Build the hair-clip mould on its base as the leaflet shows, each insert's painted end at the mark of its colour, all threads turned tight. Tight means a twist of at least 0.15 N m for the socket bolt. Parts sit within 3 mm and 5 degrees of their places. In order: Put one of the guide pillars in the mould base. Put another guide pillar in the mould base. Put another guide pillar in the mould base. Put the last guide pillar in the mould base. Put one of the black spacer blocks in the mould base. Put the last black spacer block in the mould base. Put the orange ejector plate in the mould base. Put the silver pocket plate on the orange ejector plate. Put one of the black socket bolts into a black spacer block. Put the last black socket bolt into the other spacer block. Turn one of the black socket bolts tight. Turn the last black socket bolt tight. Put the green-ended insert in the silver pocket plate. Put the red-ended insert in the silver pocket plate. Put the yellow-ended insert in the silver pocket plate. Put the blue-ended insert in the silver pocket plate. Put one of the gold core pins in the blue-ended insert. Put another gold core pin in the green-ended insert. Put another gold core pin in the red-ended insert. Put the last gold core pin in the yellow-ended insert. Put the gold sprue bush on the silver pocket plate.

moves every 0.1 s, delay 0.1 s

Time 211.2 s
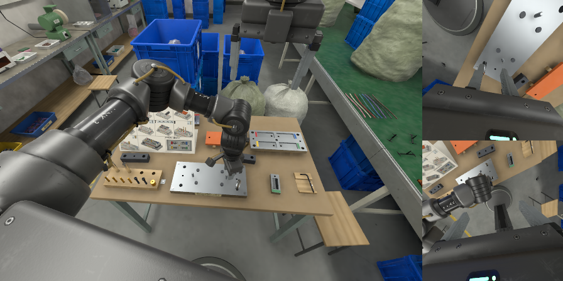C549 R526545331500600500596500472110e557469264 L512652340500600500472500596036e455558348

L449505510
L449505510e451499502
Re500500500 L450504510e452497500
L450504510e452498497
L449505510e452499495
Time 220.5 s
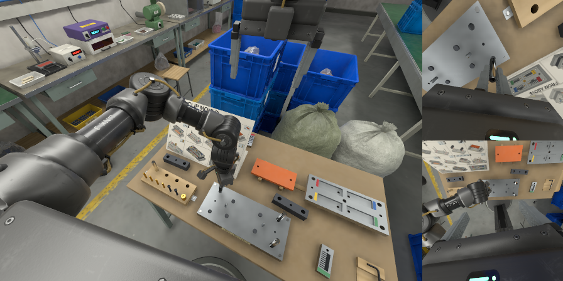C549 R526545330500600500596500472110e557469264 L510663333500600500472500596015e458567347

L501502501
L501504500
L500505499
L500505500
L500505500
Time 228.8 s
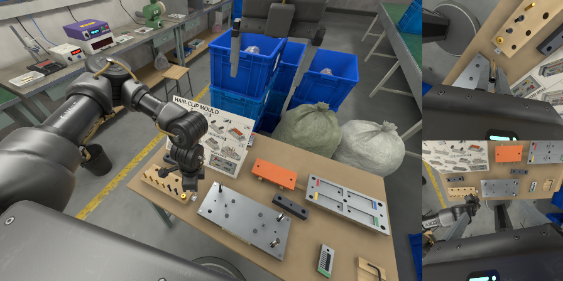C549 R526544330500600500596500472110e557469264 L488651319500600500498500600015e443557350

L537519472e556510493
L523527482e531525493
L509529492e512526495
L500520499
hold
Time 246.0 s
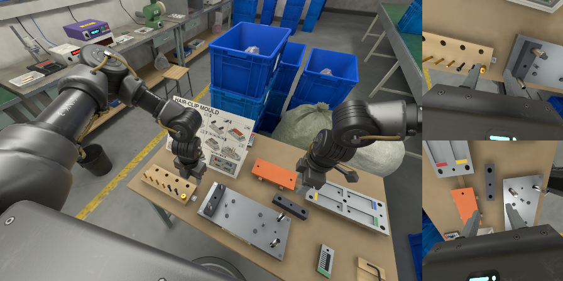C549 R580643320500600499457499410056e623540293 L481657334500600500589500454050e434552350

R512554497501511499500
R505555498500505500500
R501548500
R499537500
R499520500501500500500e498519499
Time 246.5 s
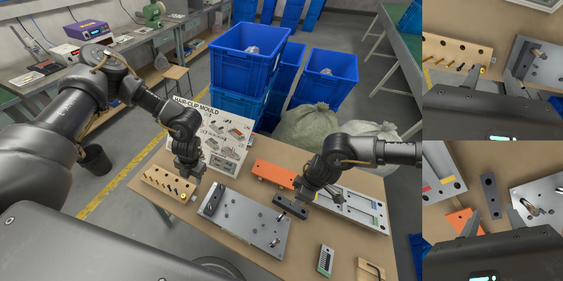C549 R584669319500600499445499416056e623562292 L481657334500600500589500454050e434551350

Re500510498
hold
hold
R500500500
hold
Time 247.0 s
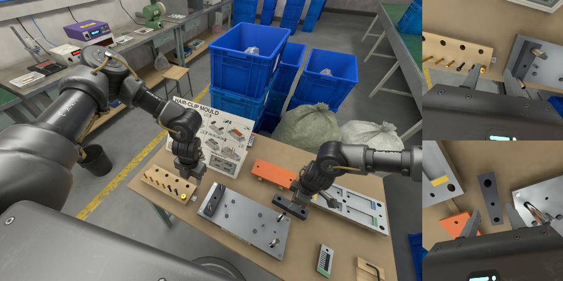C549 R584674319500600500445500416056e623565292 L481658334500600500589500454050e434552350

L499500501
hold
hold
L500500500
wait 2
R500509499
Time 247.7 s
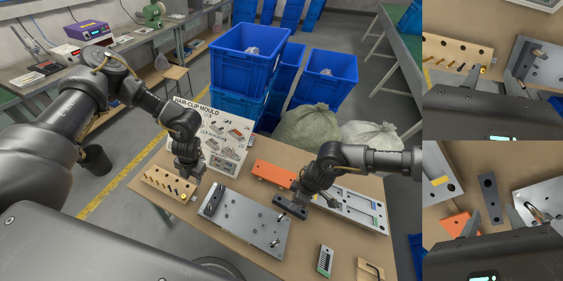C549 R584673319500600500445500416056e623565292 L481658334500600500589500454050e434552350

R501518498
R501524498
R501523499
R500520499
R500516499
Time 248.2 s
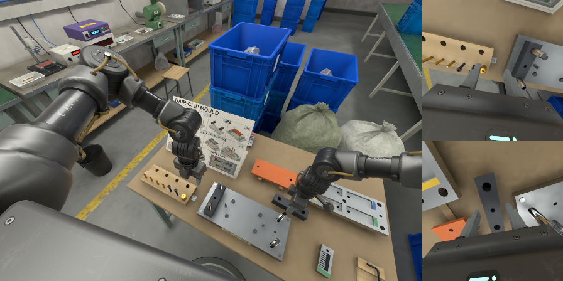C549 R585683318500600500445500416056e621573292 L481658334500600500589500454050e434552350

R500509500e499511498
hold
hold
hold
R500500500500501500460
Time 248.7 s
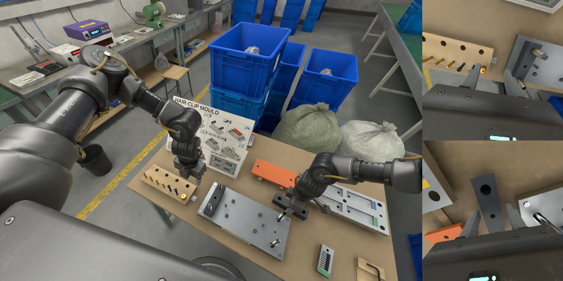C549 R585686318500600500445500416056e621575291 L481657334500600500589500454050e434552350

R500500500500501500460
R500500500500500500460
R500499500500500500460
R500499500500500500461
R500499500
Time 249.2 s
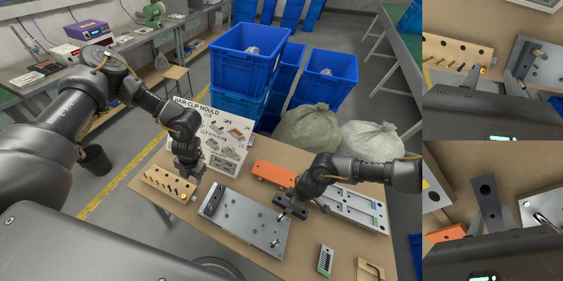C549 R585686318500600500445500417036e621575291 L481657334500600500589500454050e434552350

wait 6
R500494500
R500488500
R499473501
R498458500
R497444498500503500500
R495441494500508500500
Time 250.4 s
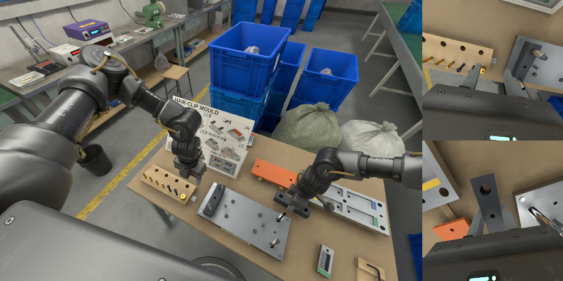C549 R584675318500600500444500417036e625566290 L481657334500600500589500454050e433552349

R489450489501518500500
R485465483500527500500
R482475480500531500500e498490502
R482480481500532500500e496489504
R481483480500532500500
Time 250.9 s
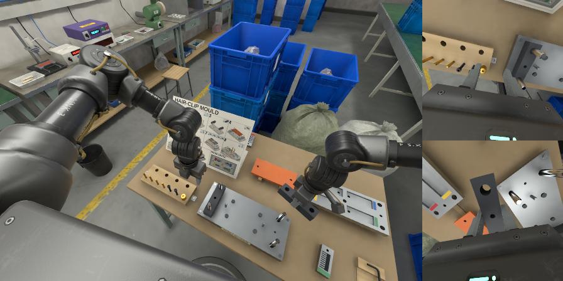C549 R578656311500600500416500446036e626556290 L481657334500600500589500454050e433552349

R482483480500532500500
R481484479500532500500
R482484480500532500500
R482484480499532500500
R482486480499532500500e485488512
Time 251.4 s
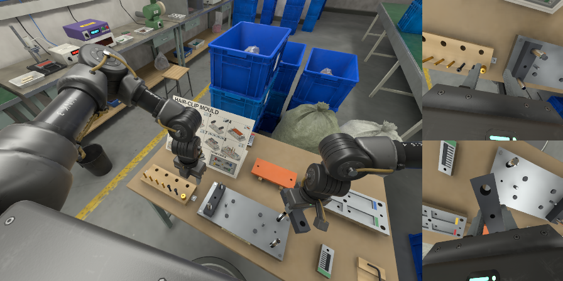C549 R569649301500600500400500501036e623554293 L481657334500600500589500454050e433552349

R482494480500532500500e480489516
R483505482500529500500e481496515
R489516487500520500500e486513508
R495521494500509500500e495520503
R500514498
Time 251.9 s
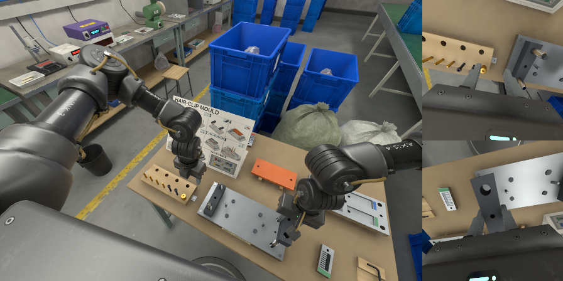C549 R562653292500600500411500545036e616558298 L481657334500600500589500454050e434552349

hold
R500496499
hold
hold
R499497500
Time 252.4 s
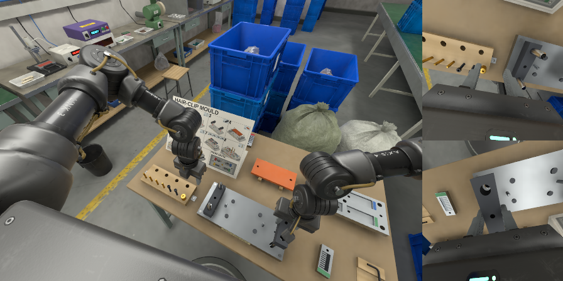C549 R562656292500600500411500546036e616559298 L481657334500600500589500454050e434552350

R499498500
R499500500
R499501499
R499502499
R500502499
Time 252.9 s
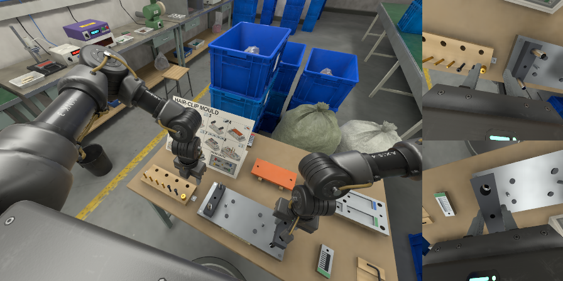C549 R562658292500600500411500546036e615561298 L481657334500600500589500454050e434552349

R500502500
R500502500
R499502499
R499502499
R499501499
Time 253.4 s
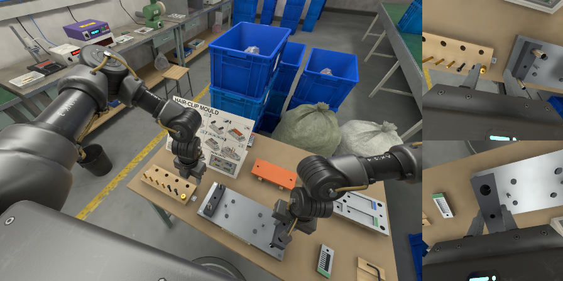C549 R562661292500600500411500546036e615564298 L481657334500600500589500454050e434552349

hold
hold
hold
R500504500
R500513500
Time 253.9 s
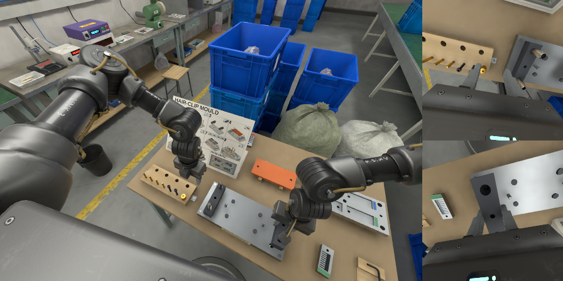C549 R562662292500600500411500546036e615565297 L481657334500600500589500454050e434552349

R500518499
R500517500
R500517500
R500517499
R500517499e498513497
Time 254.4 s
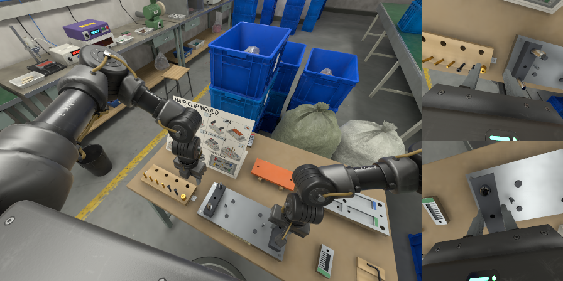C549 R562673292500600500411500546036e615575295 L481657334500600500589500454050e434552349

R500516499e499512497
R499508499e498508498
Re499501500
R500498500
hold
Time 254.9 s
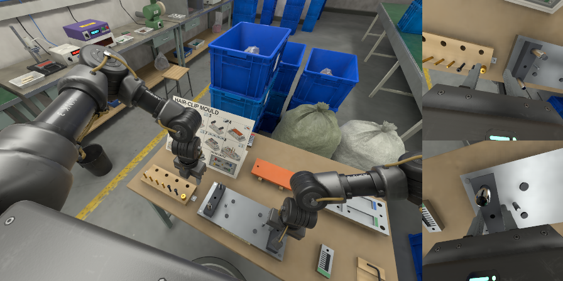C549 R562679292500600500411500546036e615578294 L481657334500600500589500454050e434552350

hold
R500496500
hold
hold
hold
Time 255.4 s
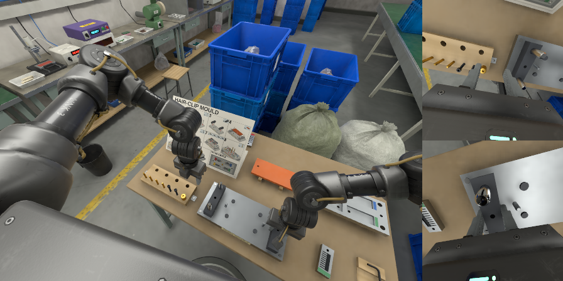C549 R562679292500600500411500546036e615578294 L481657334500600500589500454050e433552349

R499500499500500500520
hold
hold
hold
hold
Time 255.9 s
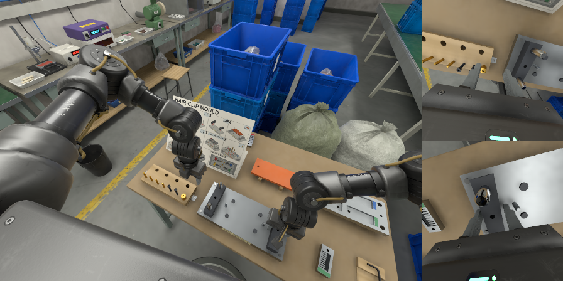C549 R562679292500600500411500546056e615579295 L481657334500600500589500454050e434552350

hold
R500499500
R500487500
R500471500
R501457504500503500500
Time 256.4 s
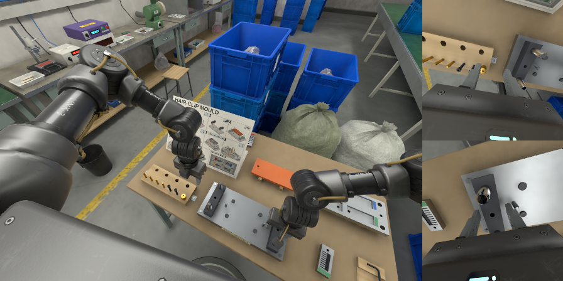C549 R562673292500600500411500546056e616575295 L481657334500600500589500454050e434552350

R502452509500507500500
R505462524499517500500
R508480540499527500500e502475502
R511492551499534500500
R511497554500536500500
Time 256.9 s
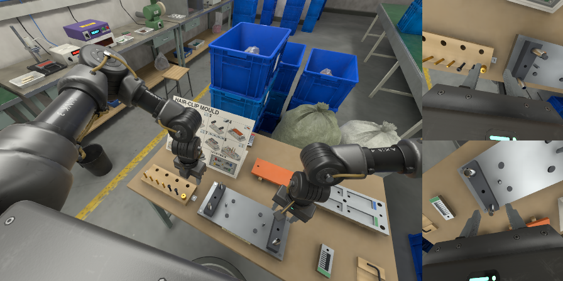C549 R565658307500600500433500574056e618560297 L481657334500600500589500454050e434552350

R511500553500537499500
R511501553500537499500
R510502552501536500500
R511503553501537500500
R511505553501537499500
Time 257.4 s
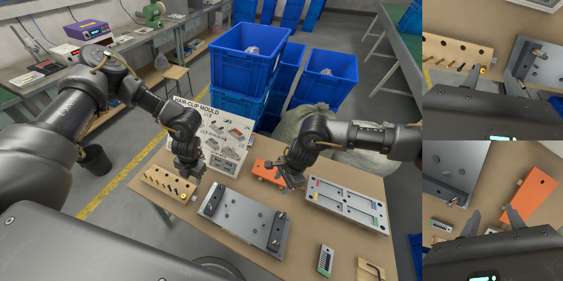C549 R571659335500600499493501600056e612562300 L481657334500600500589500454050e434552350

R511506553501536499500
R509514548500533500500
R508524542500528500500
R505530526501518499500
R503531512501508499500
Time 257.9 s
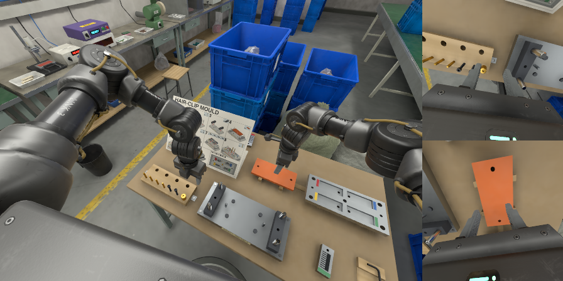C549 R575668357500600499544501590056e595571306 L481657334500600500589500454050e434552349

R501521502
R501509499
R500501500
hold
hold
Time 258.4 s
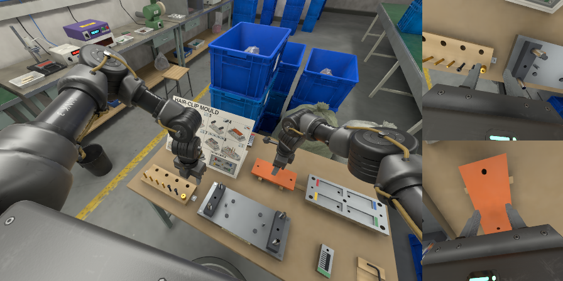C549 R575673358500600499546500589056e591575307 L481657334500600500589500454050e434552350

hold
hold
hold
R500501499
hold
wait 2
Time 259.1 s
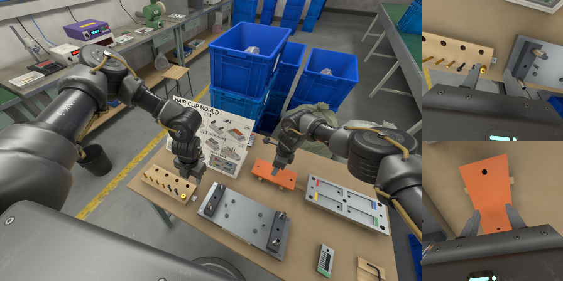C549 R575673358500600499546500589056e591576306 L481657334500600500589500454050e434552350

R501499500500500500540
R501499500500500500540
R500500500500500500540
R499500500500500500539
hold
hold
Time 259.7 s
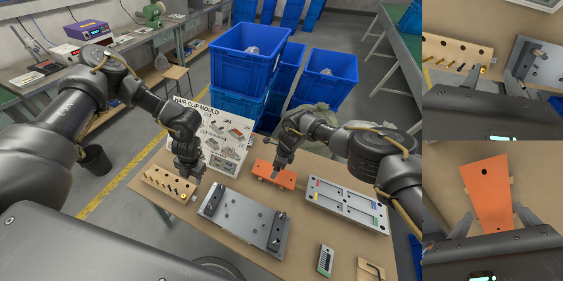C549 R575673358500600499546500589107e591576307 L481657334500600500589500454050e434552350

hold
hold
R501504499
R503515498
R504524498501501500500
R502526499
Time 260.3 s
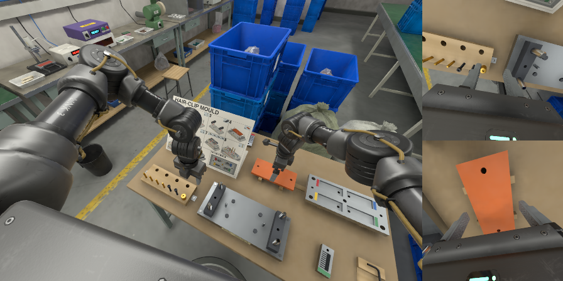C549 R576679357500600500546500589110e590579306 L481657334500600500589500454050e434552350

R501521499
R500511500
hold
hold
R500499500500500500460
R500499500500500500460
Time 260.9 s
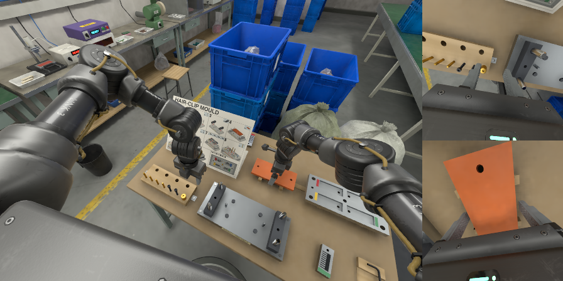C549 R576684357500600500546500589110e587583305 L481657334500600500589500454050e434552350

R500500500500500500460
R500500500500500500460
R500500500500500500490
R500500500500500500490
R500500500500500500490
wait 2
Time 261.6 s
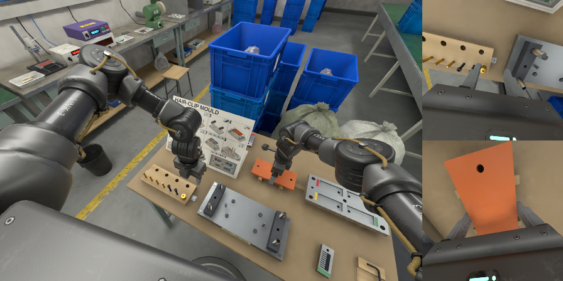C549 R576684357500600500546500589096e587583305 L481657334500600500589500454050e434552350

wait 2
R500495500
R500489500
R500474500e515478503
R497461497
R488454486
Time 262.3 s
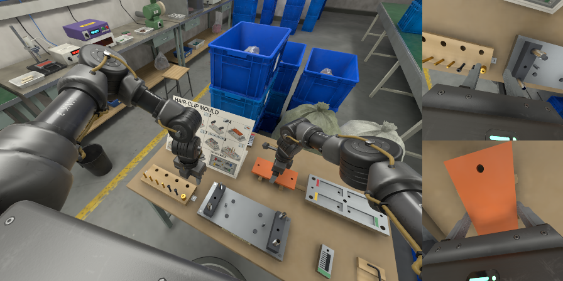C550 R576678357500600500546500589096e592576305 L481657334500600500589500454050e434552349

R477458474
R469467464
R465477459
R463483458e507489499
R462486457e499486503
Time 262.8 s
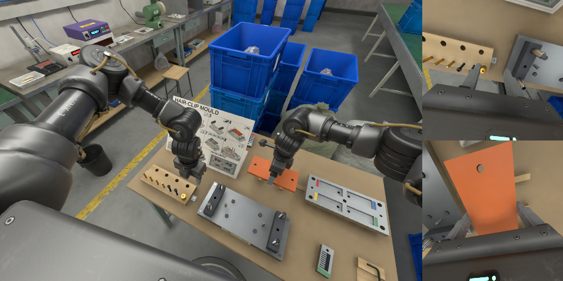C549 R563662342500600501547499588096e603568304 L481657334500600500589500454050e434552350

R461490456499499500500e490486507
R461495456e485489508
R461499455e481499508
R461501456e476501509
R464511459e470504510
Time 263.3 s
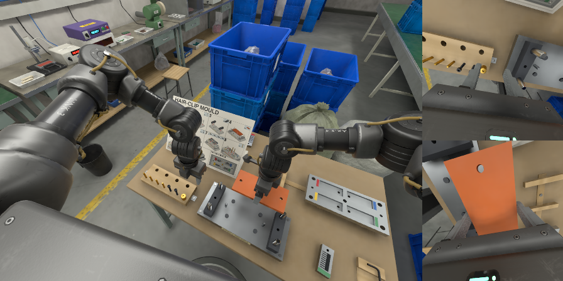C549 R544659319500600500546499589096e596565307 L481657334500600500589500454050e434552350

R470520465e471513507
R481527477e480521502
R492528490e490523498
R499518498e497513498
hold
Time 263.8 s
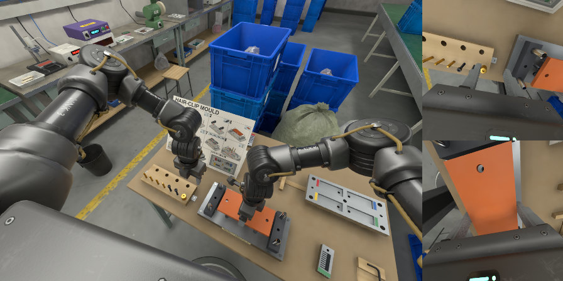C549 R534671307500600500546500589096e587574308 L481657334500600500589500454050e434552350

R500498500
hold
hold
hold
hold
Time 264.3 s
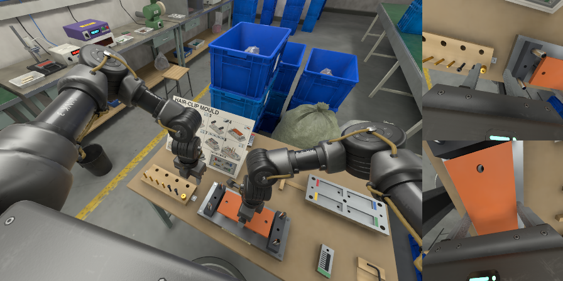C549 R533672307500600500546500589096e587574308 L481657334500600500589500454050e434552350

R500499500
R499500500
R499502500
R499504500
R500504500
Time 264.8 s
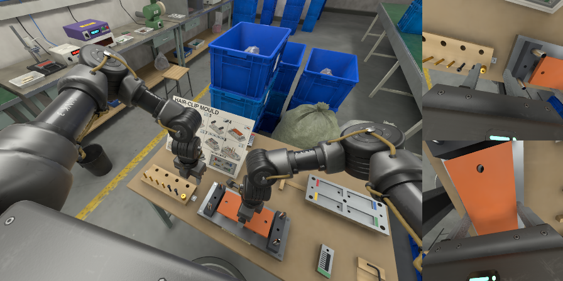C549 R533673307500600500546500589096e586575308 L481657334500600500589500454050e434552350

R501504500
R501504500
R500504499
R499504499
R499504500
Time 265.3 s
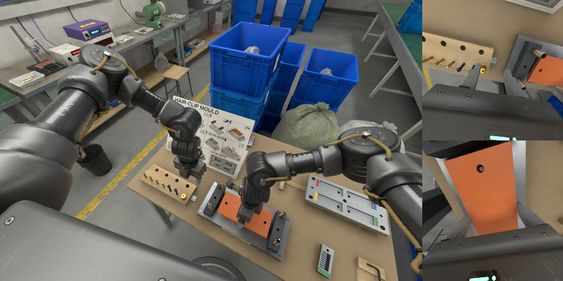C549 R533676307500600500546500589096e586577307 L481657334500600500589500454050e434552349

R500504499
R500503499
R500504499
R499504499500500500500
R499504499
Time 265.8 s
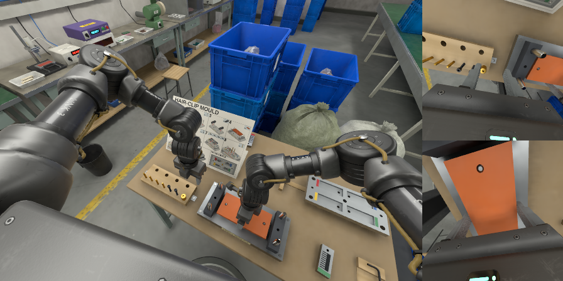C549 R533679307500600500546500589096e586580307 L481657334500600500589500454050e434552349

R500504499
hold
R500500499
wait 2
R500498500
hold
